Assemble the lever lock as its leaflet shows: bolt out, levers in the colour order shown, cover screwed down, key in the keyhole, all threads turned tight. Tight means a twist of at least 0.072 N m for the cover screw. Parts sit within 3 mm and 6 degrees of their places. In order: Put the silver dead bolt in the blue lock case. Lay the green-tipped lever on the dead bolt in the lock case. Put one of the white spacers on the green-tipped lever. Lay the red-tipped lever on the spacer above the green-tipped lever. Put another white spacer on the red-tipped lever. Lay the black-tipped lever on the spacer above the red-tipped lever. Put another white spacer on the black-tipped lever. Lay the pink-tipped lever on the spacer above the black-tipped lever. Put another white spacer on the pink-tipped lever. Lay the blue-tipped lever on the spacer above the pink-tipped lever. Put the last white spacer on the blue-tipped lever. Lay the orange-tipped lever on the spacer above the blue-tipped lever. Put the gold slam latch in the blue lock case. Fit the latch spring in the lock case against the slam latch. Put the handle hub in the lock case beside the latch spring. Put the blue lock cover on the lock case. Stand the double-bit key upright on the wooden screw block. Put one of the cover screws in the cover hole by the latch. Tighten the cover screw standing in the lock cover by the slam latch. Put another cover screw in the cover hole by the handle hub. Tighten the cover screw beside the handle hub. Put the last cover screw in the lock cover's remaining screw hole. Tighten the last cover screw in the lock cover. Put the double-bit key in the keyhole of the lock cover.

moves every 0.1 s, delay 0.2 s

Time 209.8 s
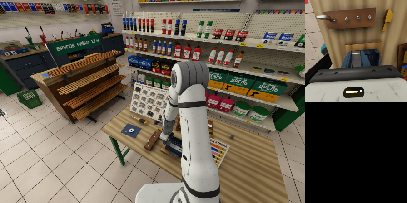C540 R523690355500600500550500586028e527544323

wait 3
R501500501
R502500503
R502500505499500500500
R502500504
R502501502
R501501501
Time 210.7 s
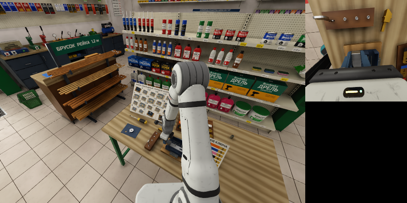C540 R524691356500600500550500586028e527545324

R500503500
R500505500
R500506500
R500505500
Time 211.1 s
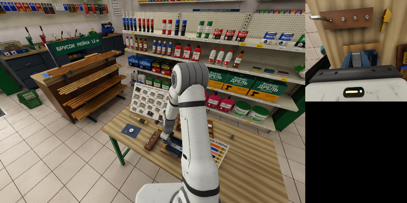C540 R524692357500600499550501586028e528546325

R500503499
hold
hold
R500499500
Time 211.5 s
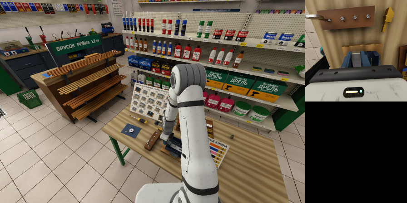C540 R524694357500600499550501586028e527547327

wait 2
R500504500
R500508500
R500511500
R500511499
